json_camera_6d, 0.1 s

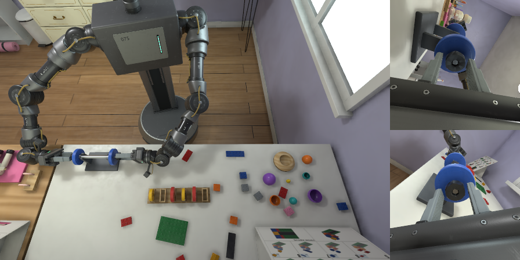R -606 131 920, 100 0 -2, -2 25 -97, 44. L -362 131 914, -100 0 2, -2 -33 -94, 44. Base. Camera 1692, -2 -45 -90
{"right": {"position": [-0.606, 0.131, 0.920], "rotation": [-0.003, -0.969, -0.247, -0.018, 0.247, -0.969], "gripper": 0.044}, "left": {"position": [-0.362, 0.131, 0.914], "rotation": [-0.003, 0.944, -0.329, -0.019, -0.329, -0.944], "gripper": 0.044}, "base": [0.000, 0.000, 0.000]}

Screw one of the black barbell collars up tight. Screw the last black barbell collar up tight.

{"right": {"position": [-0.605, 0.131, 0.920], "rotation": [0.003, -1.000, 0.002, -0.021, -0.002, -1.000], "gripper": 0.044}, "left": {"position": [-0.363, 0.131, 0.913], "rotation": [-0.005, 0.997, -0.083, -0.028, -0.083, -0.996], "gripper": 0.044}, "base": [0.000, 0.000, 0.000]}
